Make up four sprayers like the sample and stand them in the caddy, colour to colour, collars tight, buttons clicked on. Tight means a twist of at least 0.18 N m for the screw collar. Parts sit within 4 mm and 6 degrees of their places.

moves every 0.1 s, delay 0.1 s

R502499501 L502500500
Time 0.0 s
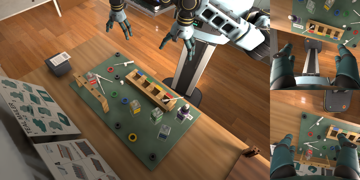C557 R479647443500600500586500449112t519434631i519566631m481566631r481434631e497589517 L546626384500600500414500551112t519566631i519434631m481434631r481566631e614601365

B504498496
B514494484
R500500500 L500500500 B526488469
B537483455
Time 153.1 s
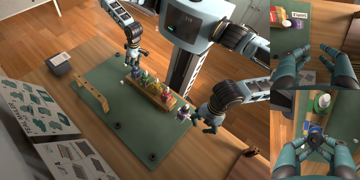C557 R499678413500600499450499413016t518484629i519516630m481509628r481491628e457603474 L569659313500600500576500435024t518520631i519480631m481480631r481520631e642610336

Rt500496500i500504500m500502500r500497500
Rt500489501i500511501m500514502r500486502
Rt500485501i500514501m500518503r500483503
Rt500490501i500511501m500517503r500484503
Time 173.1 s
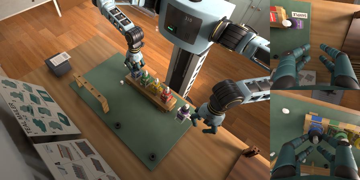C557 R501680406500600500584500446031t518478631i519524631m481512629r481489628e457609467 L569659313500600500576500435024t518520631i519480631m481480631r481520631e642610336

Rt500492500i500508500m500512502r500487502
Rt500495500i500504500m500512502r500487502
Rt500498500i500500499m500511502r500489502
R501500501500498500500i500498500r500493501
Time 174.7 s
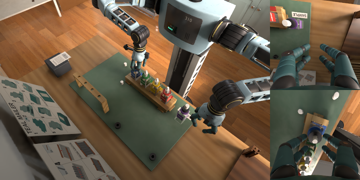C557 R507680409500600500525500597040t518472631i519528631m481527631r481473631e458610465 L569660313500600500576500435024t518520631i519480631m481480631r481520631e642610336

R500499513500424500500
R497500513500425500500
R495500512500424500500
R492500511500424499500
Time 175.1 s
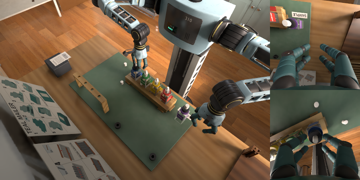C557 R507680413500600500446500584040t518472631i519528631m481527631r481473631e457610469 L569659313500600500576500435024t518520631i519480631m481480631r481520631e642610336

R491500509500424499500e498498515
R489500506500424500500
R489500504500424500500
R489499501500424500500
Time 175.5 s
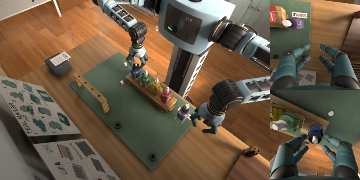C557 R504680415500600500401500516040t518472631i519528631m481527631r481473631e456609473 L569659313500600500576500435024t518520631i519480631m481480631r481520631e642610336

R489500499500424500500
R489500497500426500500e499501504
R491500496500432500500e499500502
R493499496500443500500e499498501
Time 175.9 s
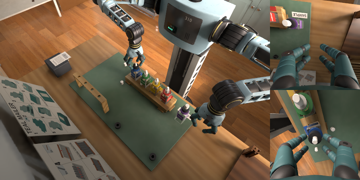C557 R500680414500600500420500440040t518472631i519528631m481527631r481473631e456610475 L569659313500600500576500435024t518520631i519480631m481480631r481520631e642610336

R496499497500461500500e500498499
Rt500506500i500495500m500495500r500504500
hold
R500500501t500506500i500495500m500495500r500504500
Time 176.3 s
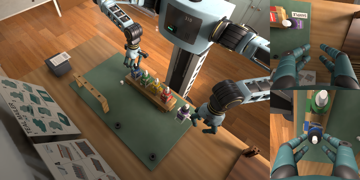C557 R499679413500600501445500417033t518476631i519525631m481524631r481476631e456610474 L569660313500600500576500435024t518520631i519480631m481480631r481520631e642610336

Rt500505500i500495500m500495500r500504500
Rt500501500i500495500m500496500r500504500
Ri500500499r500504500
Rt500506498i500492498m500494498r500505499
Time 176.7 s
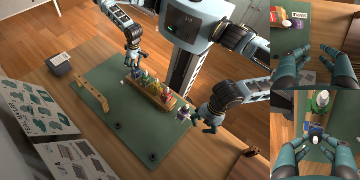C557 R499679413500600501445500416029t518477632i519523632m481520631r481480631e456610474 L569659313500600500576500435024t518520631i519480631m481480631r481520631e642610336

Rt500512496i500485495m500488495r500512496
R500500502499502500500t500515495i500479493m500483493r500516494
R502500503499514500500
R504500505500530500500t500514495i500478492m500491497r500509496
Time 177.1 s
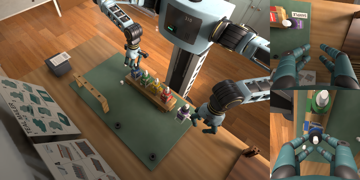C557 R499680413500600500442500418026t518480631i519522631m481506626r481493626e456610475 L569660313500600500576500435024t518520631i519480631m481480631r481520631e642610336

R506500506500547500500t500513496i500480493m500497499r500503499
R508500507500560500500t500512496i500481493m500499500r500501499
R510500506500568500500t500511497i500483494m500500501r500500501e501499496
R511500504500572500500t500510497i500484495m500501501r500499500e500498495
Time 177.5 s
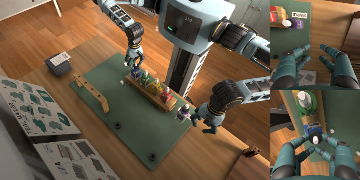C557 R501680415500600500407500463026t518480631i519522631m481506626r481492627e456610475 L569659313500600500576500435024t518520631i519480631m481480631r481520631e642610336

R512500502500573500500e501497491
R511500499500573500500t500509497i500485495m500502500r500499500e501498490
R511500497500573500500t500509498i500486496m500502501r500498501
R510500495500573500500
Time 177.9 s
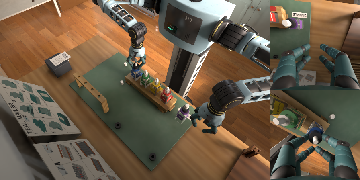C557 R504680415500600500405500531026t518480631i519522631m481507627r481491627e456609472 L569660313500600500576500435024t518520631i519480631m481480631r481520631e642610336

R509500494500573500500r500499500
R507500493500574500500
R505500491500574500500t501508497i500487496m500501500r500499500e502499487
R503500490500573500500t501507498i500488497m500502501r500498501
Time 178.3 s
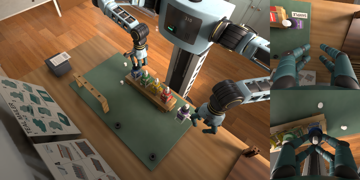C557 R507680412500600500465500594027t518480631i519522631m481509628r481490627e457610467 L569659313500600500576500435024t518520631i519480631m481480631r481520631e642610336

R501500490500573500500i500489497
R499500490500573500500t500508498i500488497m500501500
R496500491500573500500i500487496
R494500492500572500500e501499497
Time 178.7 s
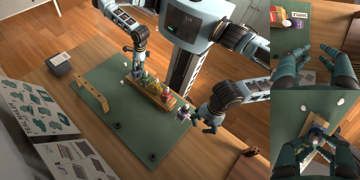C557 R507680409500600501534499594027t519480631i519523631m481510628r481489628e458610465 L569660313500600500576500435024t518520631i519480631m481480631r481520631e642610336

R494500494500566501500
R494500495500556501500
R496500498500537500500
R498500499499520500500
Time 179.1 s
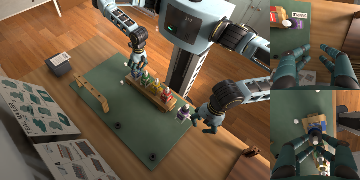C557 R505680406500600501589500547026t518480631i519522631m481510628r481488628e458610464 L569659313500600500576500435024t518520631i519480631m481480631r481520631e642610336

hold
Rt500505499i500492498m500503501r500497501
R500500501500501500500i500491498
Rm500502501r500498501
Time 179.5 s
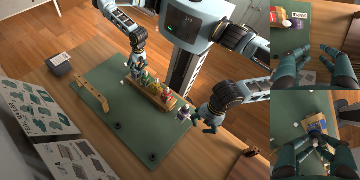C557 R505680406500600500592500540026t518480631i519522631m481512629r481486629e458610464 L569659313500600500576500435024t518520631i519480631m481480631r481520631e642610336

Rt500506498i500490497r500501500
R499500501500505500500t500511496i500483494m500493497r500507497
R497500500500515500500t500517493i500474489m500484492r500516492
R496500500500527500500t500518492i500471487m500482491r500517491
R494500500500538500500t500519492i500470487r500513493
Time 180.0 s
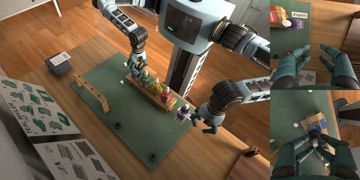C557 R505680406500600500595500533023t518482630i519521631m481505626r481493626e458610464 L569659313500600500576500435024t518520631i519480631m481480631r481520631e642610336

R494500500500542500500t500518493
R493500500500540500500i500471487
R495500501500531501500i500477489m500488494r500513494
R496501501499520501500t500513496i500479491r500512495
